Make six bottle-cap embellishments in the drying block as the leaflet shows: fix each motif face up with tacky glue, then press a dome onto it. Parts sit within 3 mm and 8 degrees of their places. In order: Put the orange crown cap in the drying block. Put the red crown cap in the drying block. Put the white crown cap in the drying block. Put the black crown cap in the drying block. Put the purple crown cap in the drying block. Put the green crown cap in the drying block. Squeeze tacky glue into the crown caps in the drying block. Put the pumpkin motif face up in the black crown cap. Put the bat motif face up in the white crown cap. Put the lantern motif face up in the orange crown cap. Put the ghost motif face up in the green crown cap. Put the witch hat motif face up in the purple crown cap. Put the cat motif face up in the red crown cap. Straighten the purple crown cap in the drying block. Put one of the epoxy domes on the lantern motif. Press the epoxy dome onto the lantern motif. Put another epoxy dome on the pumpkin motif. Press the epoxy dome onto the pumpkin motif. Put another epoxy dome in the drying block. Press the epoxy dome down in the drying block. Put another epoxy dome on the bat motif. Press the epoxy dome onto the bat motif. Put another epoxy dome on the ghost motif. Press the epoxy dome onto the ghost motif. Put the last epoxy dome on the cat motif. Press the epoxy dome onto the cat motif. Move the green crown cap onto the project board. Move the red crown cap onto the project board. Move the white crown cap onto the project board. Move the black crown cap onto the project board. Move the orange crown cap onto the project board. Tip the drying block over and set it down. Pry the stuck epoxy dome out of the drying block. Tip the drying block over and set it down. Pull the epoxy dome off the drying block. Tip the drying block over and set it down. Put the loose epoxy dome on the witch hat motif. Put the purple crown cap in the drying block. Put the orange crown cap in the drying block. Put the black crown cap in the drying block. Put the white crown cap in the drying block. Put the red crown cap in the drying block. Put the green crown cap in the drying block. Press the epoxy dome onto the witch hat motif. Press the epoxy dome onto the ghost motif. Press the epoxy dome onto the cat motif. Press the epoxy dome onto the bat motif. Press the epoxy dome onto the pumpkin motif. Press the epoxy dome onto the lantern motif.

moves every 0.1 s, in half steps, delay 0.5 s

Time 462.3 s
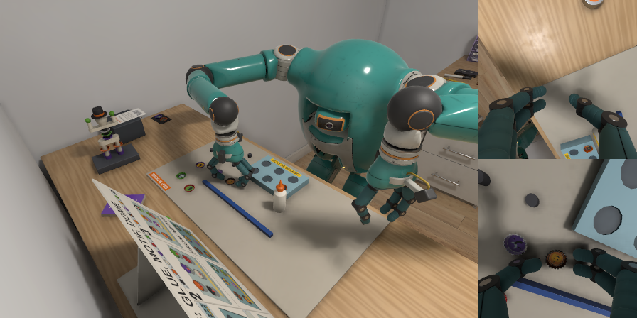C537 R486637408500600500592500462041t500470630i512529631m488529631e462583478 L565611347501600500404501473034t500526646i512475646m488475647e639567344

R620500456500504500500e548490419
R615500457500504500500
R587500469500504500500
R555500480
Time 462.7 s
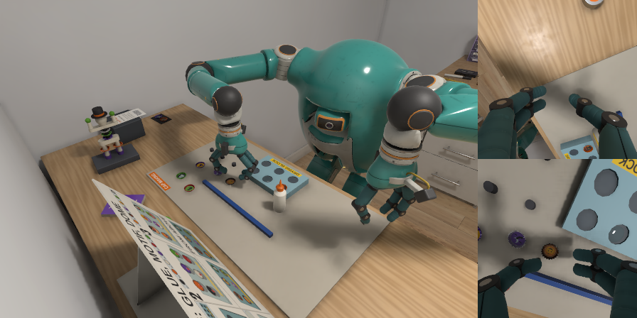C537 R493629405500600500592500461041t500470630i512529631m488529631e465580472 L565611347501600500404501473034t500526646i512475646m488475647e639566344

R525500491
hold
hold
R499516501
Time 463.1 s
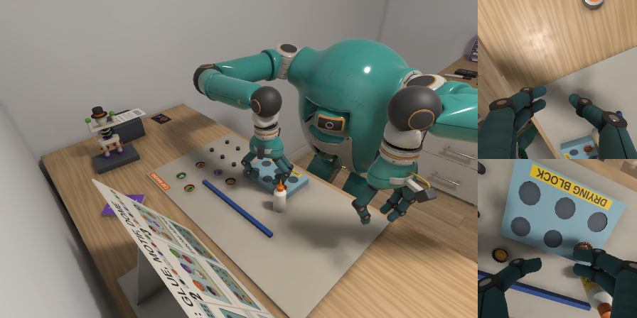C537 R518628396500600500591500458041t500470630i512529631m488529631e476579455 L566611347501600500404501473034t500526646i512475646m488475647e639566344

R499530501
R500528500
R500518500
R500510500
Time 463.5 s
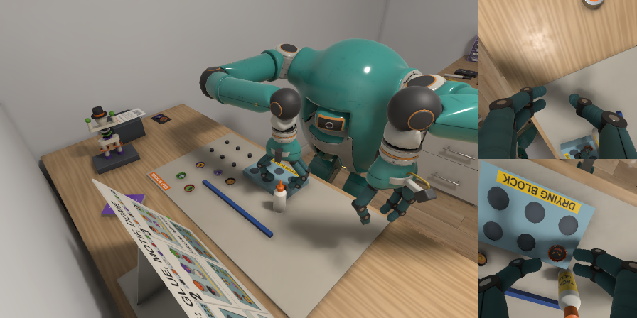C537 R522628394500600500590500457041t500470630i512529631m488529631e477579453 L565611347501600500404501473034t500526646i512475646m488475647e639566344

hold
hold
Rt500509500i500492500m500492500
Rt500512500i500488500m500488500
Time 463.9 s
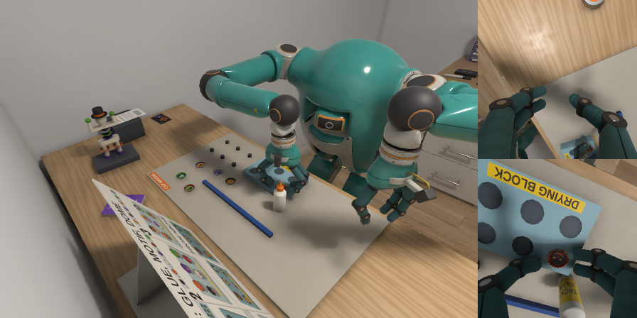C537 R522633394500600500590500457041t500470630i512529631m488529631e477582453 L565611347501600500404501473034t500526646i512475646m488475647e639566344

Rt500511500i500488500m500488500
Rt500508500i500495500m500495500
Rt500494500i500500499m500501500
Rt500496499i500499499m500499499
Rt500497498i500497498m500498498
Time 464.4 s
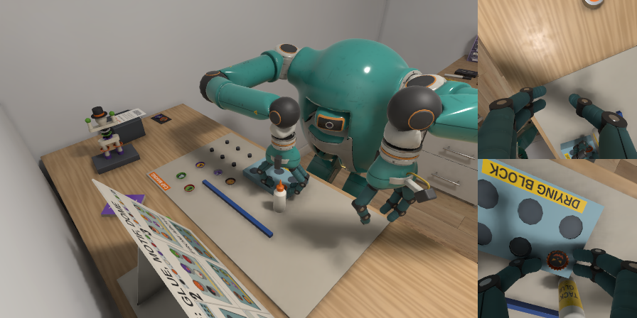C537 R522634394500600500590500457034t500474630i512525631m488526630e477582454 L566611347501600500404501473034t500526646i512475646m488475647e639566344

Rt500502499i500496499m500496499
Rm500496500
Ri500497500
Ri500496500m500497500
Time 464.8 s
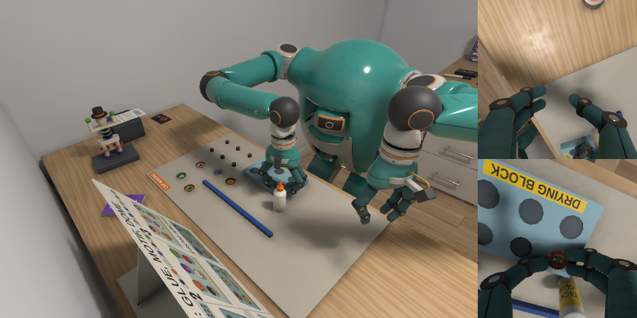C537 R522634394500600500590500457024t500478630i512519630m488520631e477582453 L566611347501600500404501473034t500526646i512475646m488475647e639566344

Rm500496499
Rt500503499
hold
hold
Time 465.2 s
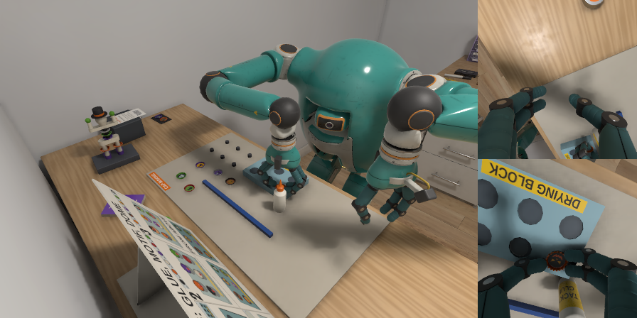C537 R522634394500600500590500457022t500477629i512517630m488517630e477582453 L566611347501600500404501473034t500526646i512475646m488475647e639566344

R499498501
R497494500
R499488499
R500482500
R500476500
R497474500
R486474500
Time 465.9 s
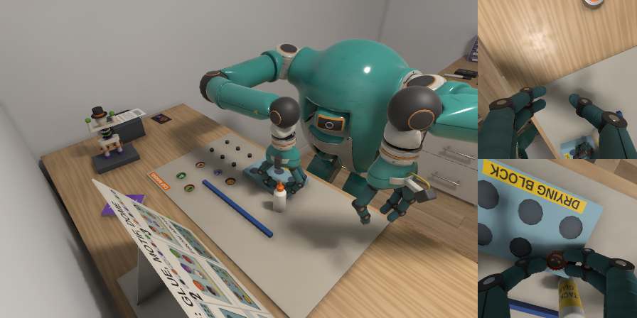C537 R522633394500600500590500457022t500477629i512516631m488517630e477582454 L566611347501600500404501473034t500526646i512475646m488475647e639566344

R470476502
R444492505
R422512507
R413532509
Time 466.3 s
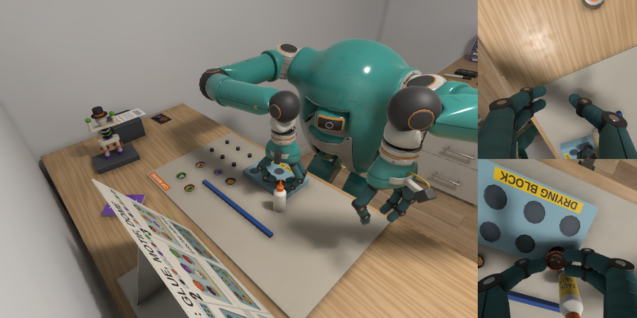C537 R522629394500600500590500457022t500477629i512516631m488516630e477579454 L566611347501600500404501473034t500526646i512475646m488475647e639566344

R417540507
R437534506
R459522503500500500500
R480510501
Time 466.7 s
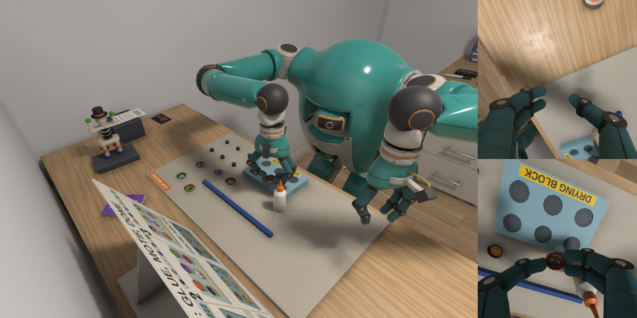C537 R511627395500600500590500457022t500477629i512516631m488516630e473579459 L566611347500600500404500473034t500526646i512475646m488475647e639566344

hold
hold
hold
hold
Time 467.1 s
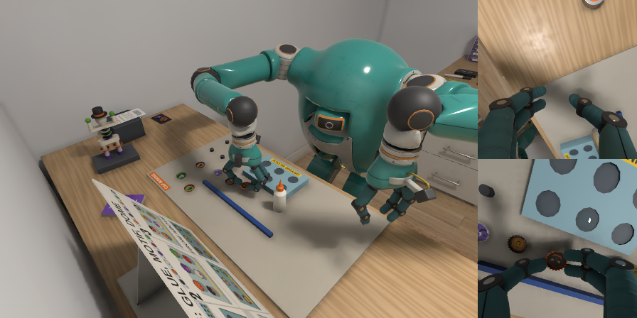C537 R496634397500600500590500457022t500477629i512516631m488516630e468583466 L565611347501600500404501473034t500526646i512475646m488475647e639566344

R504510501e499498501
R507518501
R504516501
R501512499
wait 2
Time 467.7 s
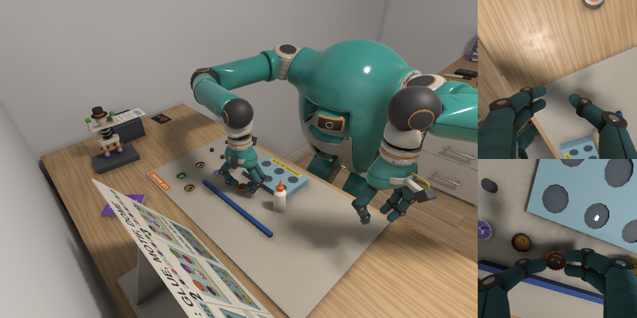C537 R496634397500600500590500457022t500477629i512516631m488516630e468583466 L565611347501600500404501473034t500526646i512475646m488475647e639566344

hold
Rt500501500i500498499m500499500 L495494514499514499500t500508500i500491501m500492500
Rt500499500i500499500m500499500 L487488532497530497500t500516500i500483501m500484500
R499498501t500498500i500502500m500502500 L473490555497554494500t500523500i500476501m500476500
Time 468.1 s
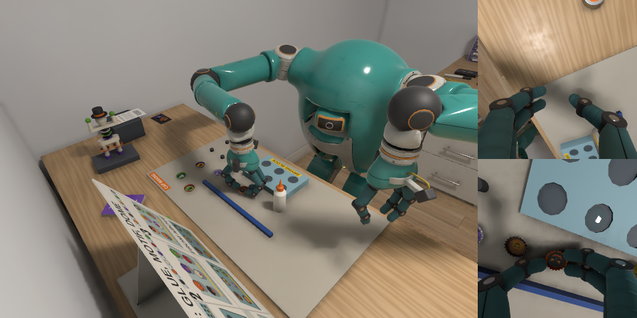C537 R496638397500600500590500457022t500477629i512516631m488516630e468584466 L565611347501600500404501473034t500526646i512475646m488475647e639566344

Rt500497500i500503500m500503500 L466498575497576492500t500527500i500473500m500473500
R500498500t500495500i500509500m500508500 L460500586495588490500t500527499i500475499m500472499e413510484
R500496500t500493500i500512500m500511500e500498500 L455500589497592489500t500524500i500474499m500474499e402490493
R500482500t500495500e500490500 L451500588500592486500t500515500e400464505
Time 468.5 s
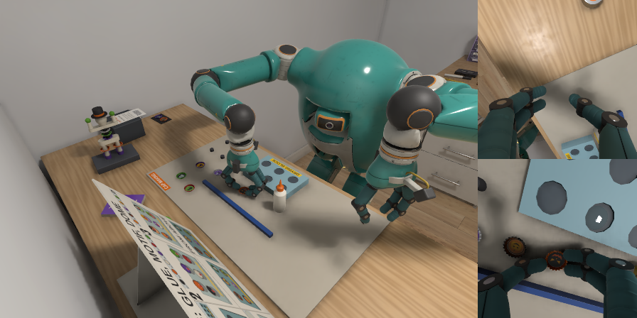C537 R497638397500600500590500457022t500477629i512516631m488516631e468584466 L565610349501600499402501480042t500530646i512472647m488472647e636567343

R497464503500502500500t500497501m500506500 L449502587501592484500i500489499m500490499e396456515
R492442514500504500500 L446500584504592484500t500506499m500497500e393460523
R483428530500508500500t500501500 L443502578505592483500t500503499e391462535
R469420556500514500500 L439508577504592481500e390464545
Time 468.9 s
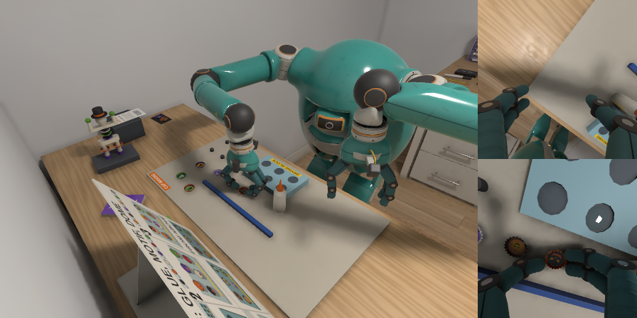C537 R496637397500600500590500457031t500473629i512521631m488521631e468584466 L557609365506600494407507537104t500561646i512441647m488440647e618568340

R457424581500522500500 L435518576505592480500e389480552
R451436594500526500500 L429530573508590480500e390494559
R448456597503526500500 L427544569509590478500e393516562
R448476597503524500500 L429548565511588477500e405512567
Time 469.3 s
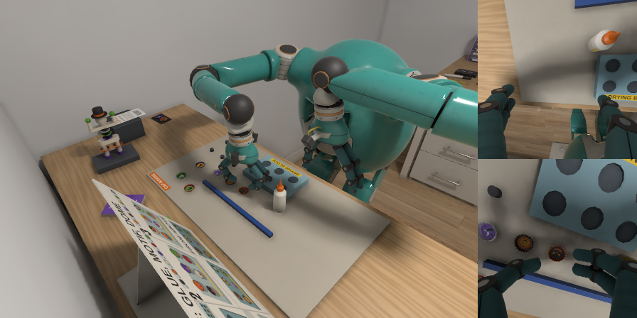C537 R496630398500600500590500456042t500469630i512529631m488528631e467580467 L547609382511599489447515584126t500573646i512426646m488426646e600561343

R449494598501526499500 L433548557509580478500e416514569
R448500599500526500500 L448536544507560484500e439520553
R448502599503526500500 L468524528505538489500e464518532
R448498597503526500500 L485510510504518496500e484510515
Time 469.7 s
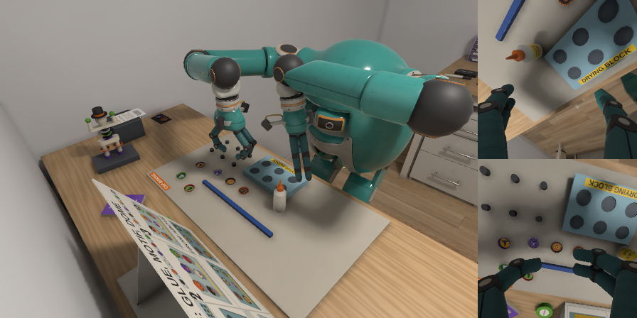C537 R486612417500600499581499441041t500470629i512529631m488529631e460570488 L530614400517597482525514596126t500575645i512426646m488426646e569557358

R449500595500526500500 L496504502500506500500e496502504
R451502594500524500500
R455500586503522500500
R467500565503518500500
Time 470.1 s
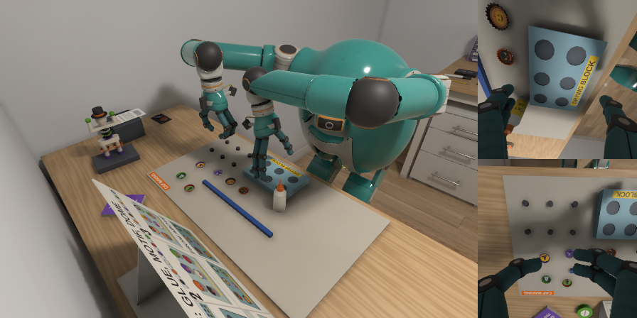C537 R474611439500600499568499427041t500470629i512529631m488529631e458569513 L518624412522595477571501571126t500575645i512426646m488426647e555560370

R479500540500512500500 L500500500
R489500520
hold
hold
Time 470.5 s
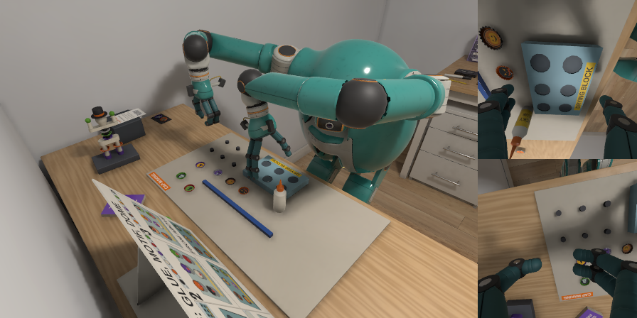C537 R463611460500600499552499415041t500470629i512529631m488529631e463566535 L517624412521595476574500567126t500575645i512426646m488426647e554561371

hold
L506516497501500501500
L511534494
L511538491
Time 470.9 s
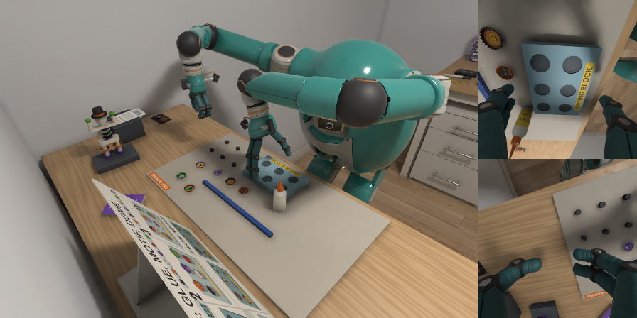C537 R459611468500600499546499411041t500470629i512529631m488529631e466565541 L517624412521595477574500567126t500575645i512426646m488426647e554561371

L508532491
L505526494
L503518497
L501508499
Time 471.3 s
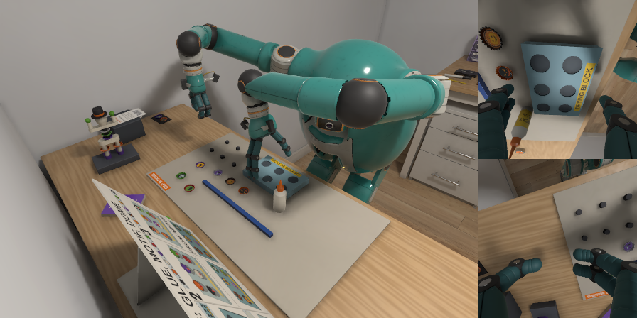C537 R459611468500600499546499411041t500470629i512529631m488529631e466565541 L517627412521595477574500567126t500575645i512426646m488426647e555563369

hold
hold
L500500500t500495500i500505500m500504500
Lt500488500i500513500m500512500
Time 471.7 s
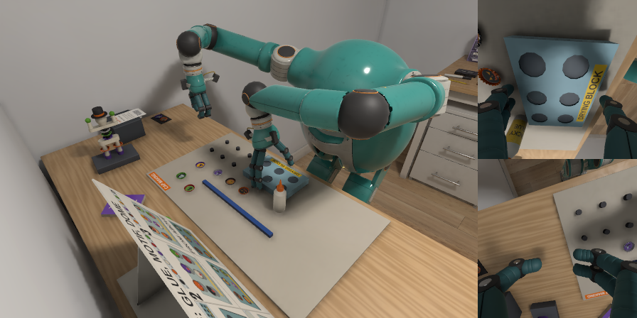C537 R459611468500600499546499411041t500470629i512529631m488529631e466565541 L519633411521595477574500567126t500575645i512426646m488426647e555566368

Lt500488500m500512500
Lt500490500i500512500m500511500
Lt500498500i500506500m500504499
Lt500504500i500502500m500501500
Lt500494503i500508502m500507502
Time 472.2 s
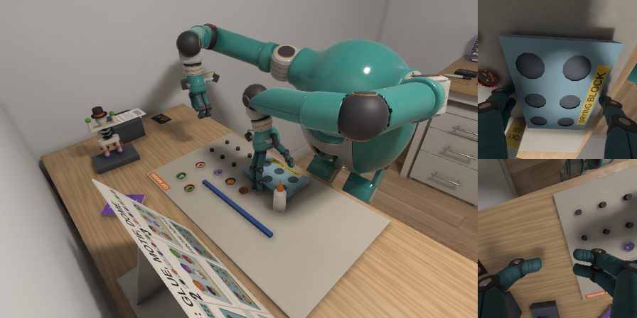C537 R459611467500600499546499411041t500470629i512529631m488529631e466565541 L519634410521595477574500567121t500570646i512431647m488431647e555566368

Lt500482504i500515503m500515503
Lt500474503i500522502m500521502
Li500522502
Lt500475501i500524501m500523501
Lt500475501
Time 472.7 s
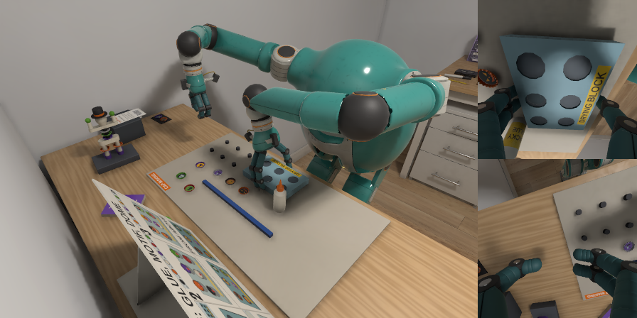C537 R459611467500600499546499411041t500470629i512529631m488529631e466565541 L519634410521595477574500567110t500566646i512438646m488438646e555566368

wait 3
L500496500
L500492500
L500484500
L501476501
hold
L499484501
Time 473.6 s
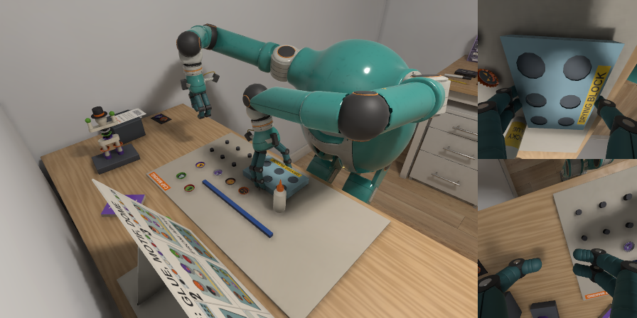C537 R459611467500600499546499411041t500470629i512529631m488529631e466565541 L519634410520595477574501567106t500563646i512440647m488440647e555566368

R500500500 Lt500475501i500522501m500521501
hold
hold
L497484503504500504500t500474502i500523501m500522501
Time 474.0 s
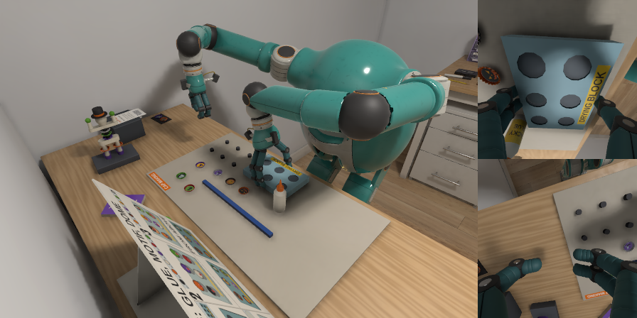C537 R459611467500600499546499411041t500470629i512529631m488529631e466565541 L519632410521595477574500567106t500563646i512440647m488440647e556565368

L495474506509500508500t500472501i500524501m500524501
L493470510516500515500
L491472513523500519500i500525501
L489474515526500522500
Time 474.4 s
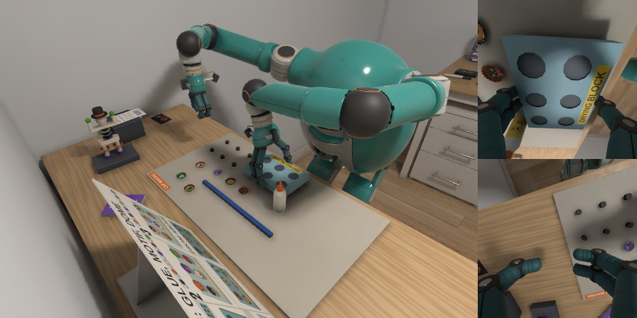C537 R459611467500600499546499411041t500470629i512529631m488529631e466565541 L519631410521595477574500567106t500563646i512440647m488440647e556564368

L486474515528500523500
L486474515528500523500
L489476515526500525500e541506468
L489478515526500525500e541512468
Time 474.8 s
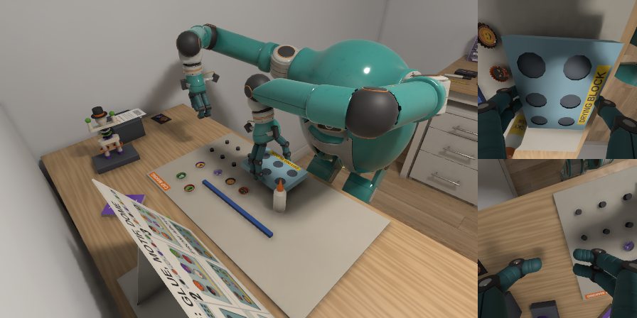C537 R459611467500600499546499411041t500470629i512529631m488529631e466565541 L518626412513598486574500567106t500563646i512440647m488440647e561563363

L491478513528500523500e540520469
L493482510528500523500e544526467
L493476507528500526500e548526469
L497480506529500525500e553526470
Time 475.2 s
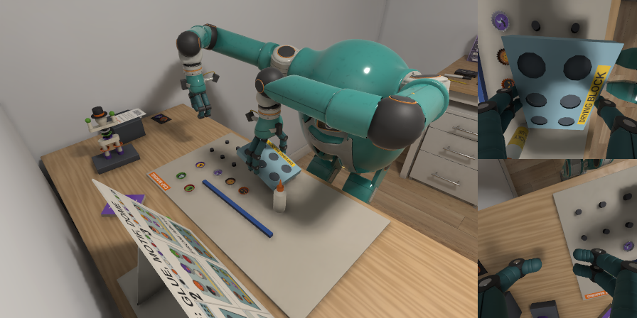C537 R459611467500600499546499411041t500470629i512529631m488529631e466564541 L514622416495600506575499567106t500563646i512440647m488440647e569566356

L499484504528498523500e556528470
L500484503526498522500e549530477
L501488501523500519500e546530480
L501490499518500516500e538524486
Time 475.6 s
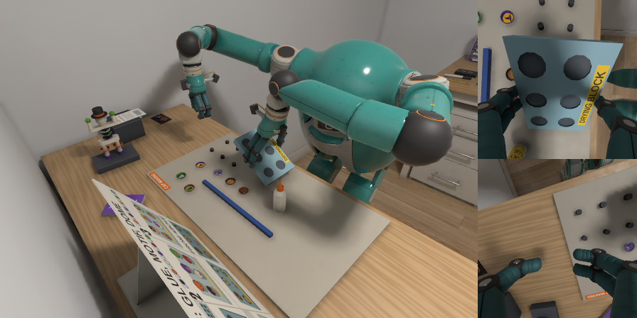C537 R459611467500600499546499411041t500470629i512529631m488529631e466565541 L512618419477594526575500567106t500563646i512440647m488440647e578571349

L501490499513500512500e528520491
L503494500509500505500e515512495
hold
L500496500501500501500
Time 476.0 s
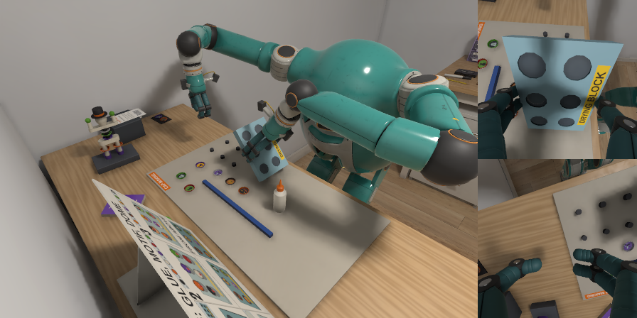C537 R459611467500600499546499411041t500470629i512529631m488529631e466565541 L511616420463583541574500567106t500563646i512440647m488440647e587576344

hold
hold
L504494498509500508500
L504492498518500516500
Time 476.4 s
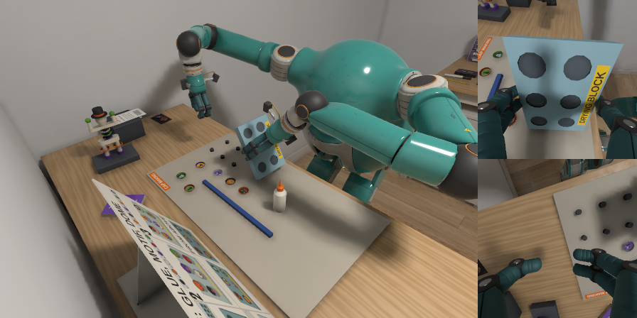C537 R459611467500600499546499411041t500470629i512529631m488529631e466565541 L511615420456575550574499567106t500563646i512440647m488440647e593581342

L504492498523500519500
L504494498525500520500e549534491
L504496498523500522500
L504498498523500522500
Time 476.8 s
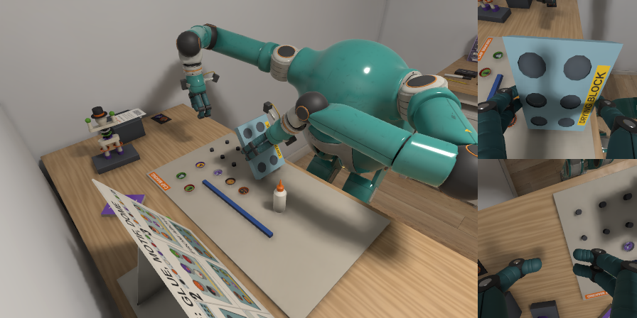C537 R459611467500600499546499411041t500470629i512529631m488529631e466565541 L510615420455573551574500567106t500563646i512440647m488440647e595582341

L501498499525500520500
L501498499523500519500
L500500500518500516500
L500500500515500514500
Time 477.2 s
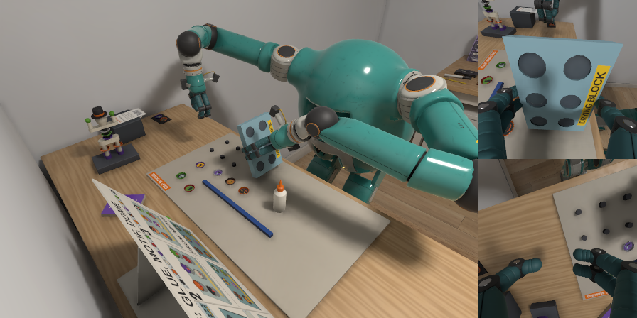C537 R459611467500600499546499411041t500470629i512529631m488529631e466565541 L511614419445557561574500567106t500563646i512440647m488440647e605590340

L500498500513500512500
L503498500512500511500
L503498500509500508500
L500496500509498505500
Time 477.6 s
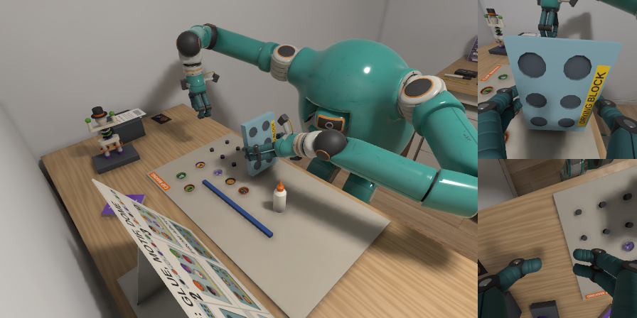C537 R459611467500600499546499411041t500470629i512529631m488529631e466565541 L511614419438537569575499567106t500563646i512440647m488440647e612600340

L500496500509498505500
L501498501507500507500
hold
hold
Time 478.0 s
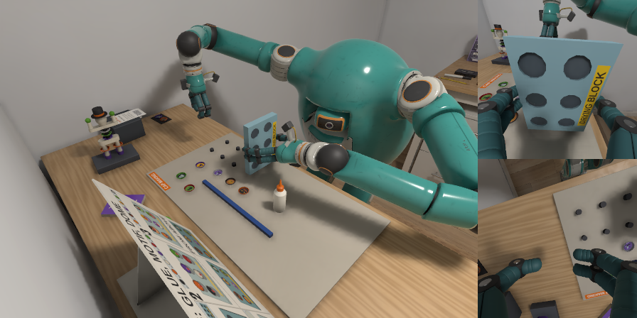C537 R459611467500600499546499411041t500470629i512529631m488529631e466565541 L511615419436526572575500567106t500563646i512440647m488440647e615608342

hold
hold
hold
L501496501
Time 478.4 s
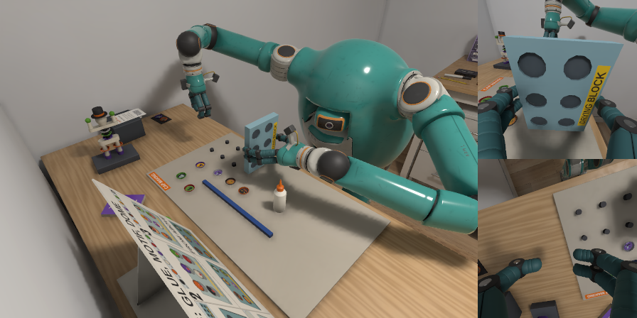C537 R459611467500600499546499411041t500470629i512529631m488529631e466565541 L511615419434519573574500567106t500563646i512440647m488440647e616613344

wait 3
L501496501496502496500e493472490
L501494501488502489500e485446484
L501492501481500482500
L501492501474500478500
L500490500469500474500
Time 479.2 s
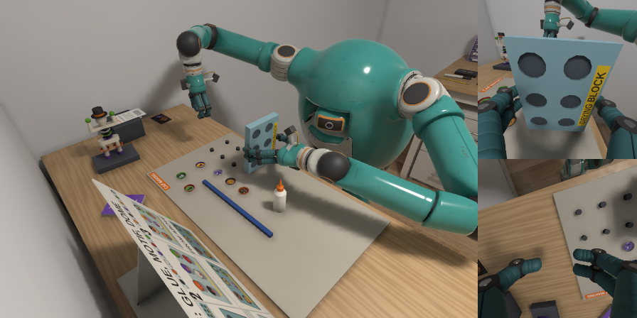C537 R459611467500600499546499411041t500470629i512529631m488529631e466565541 L511615419434519573574500567106t500563646i512440647m488440647e616612344

L497490500468500470500
L497494500464500469500
L496498502461500466500
L499500501459500465500
